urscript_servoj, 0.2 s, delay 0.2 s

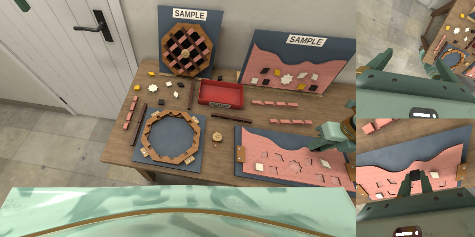R joints 94 94 -121 118 95 -74 58, 284 -458 84, 0 0 -100, -16 -99 0, 23. L joints 120 52 -103 70 150 -130 65, 511 413 398, 0 0 -100, 0 -100 0, 110. Torso joints 424. Base. Head 0 60. Camera 106 0 584, 50 0 -87, 0 -100 0
servoj([1.6424, 1.6336, -2.1182, 2.0625, 1.6622, -1.2969, 1.0209]) # right
rq_move(202) # right
servoj([2.0962, 0.9099, -1.7958, 1.2212, 2.6099, -2.2688, 1.1257]) # left
rq_move(0) # left
set_torso([0.424])
set_base([0.000, 0.000, 0.0000])
set_head([0.0003, 1.0513])

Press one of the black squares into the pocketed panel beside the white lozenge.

servoj([1.6733, 1.9429, -2.1707, 2.0899, 1.6126, -1.2977, 0.7681]) # right
rq_move(255) # right
servoj([2.0939, 0.9086, -1.7953, 1.2193, 2.6074, -2.2673, 1.1240]) # left
set_base([0.000, 0.000, 0.0001])
